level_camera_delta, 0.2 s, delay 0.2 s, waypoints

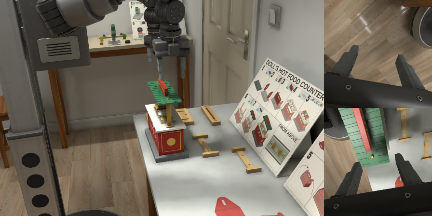R 16 390 1098, 0 100 0, 98 0 22, 60. L -52 511 1705, 0 100 0, -65 0 -76, 68. Base. Camera 691, -2 42 91, 100 4 0

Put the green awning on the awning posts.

R526492446500500500500 L500500500500500499500 B500500500
